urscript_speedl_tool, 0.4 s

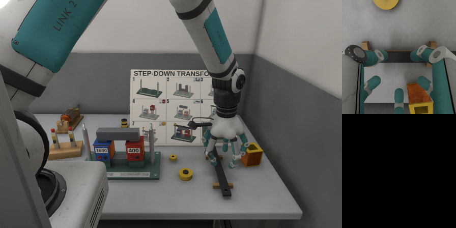R 171 421 573, 6 100 0, 80 -5 60, 70, tips 0 -43 146, 41 -13 146, 25 35 146, -25 35 146, -41 -13 146. Base. Camera 486, 0 43 90, 100 -1 0

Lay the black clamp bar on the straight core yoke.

speedl(in_tool([0.003, -0.005, 0.021, 0.00, 0.00, 0.00]), a=5)
rq_move(140)
set_thumb([0.000, 0.000, 0.000])
set_index([0.000, 0.000, 0.000])
set_middle([0.000, 0.000, 0.000])
set_ring([0.000, 0.000, 0.000])
set_little([0.000, 0.000, 0.000])
set_base([0.000, 0.000, 0.000])
